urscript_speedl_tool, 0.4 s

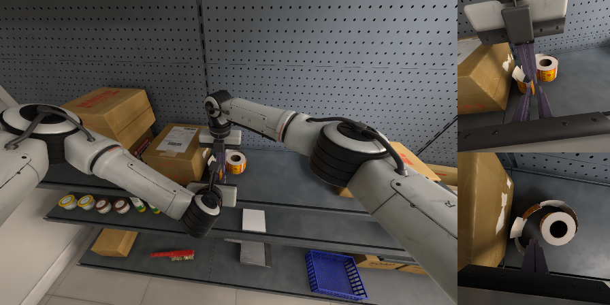R -26 431 397, 0 100 0, 99 0 -11, 0. L -31 435 353, 9 57 82, 99 0 -11, 16. Base. Head 5 41. Camera 1370, 0 66 75, 100 0 0

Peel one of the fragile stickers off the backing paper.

speedl(in_tool([0.000, 0.000, 0.000, 0.00, 0.00, 0.00]), a=5) # right
rq_move(223) # right
speedl(in_tool([0.001, 0.000, 0.002, 0.00, 0.00, 0.00]), a=5) # left
rq_move(255) # left
set_base([0.000, 0.000, 0.000])
set_head([0.00, 0.00])
